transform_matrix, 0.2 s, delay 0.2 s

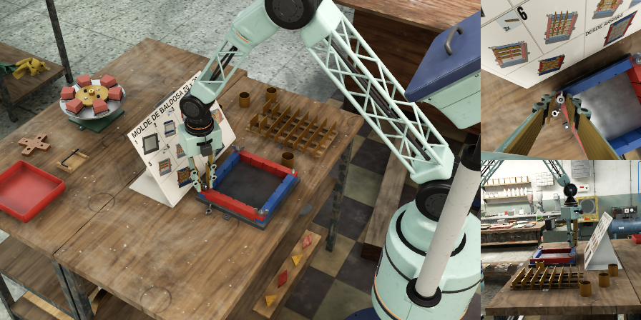R 751 121 80, 0 0 -100, -56 -83 0, 29. Base. Camera -55 1171 1403, 39 -62 -68, -85 -53 0
matrix: 0.829 -0.560 -0.002 0.751 -0.560 -0.829 0.001 0.121 -0.002 0.000 -1.000 0.080; gripper: 0.029
base: 0.000 0.000 0.000

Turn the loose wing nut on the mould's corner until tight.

matrix: 0.830 -0.558 -0.002 0.753 -0.558 -0.830 0.001 0.123 -0.002 0.001 -1.000 0.093; gripper: 0.034
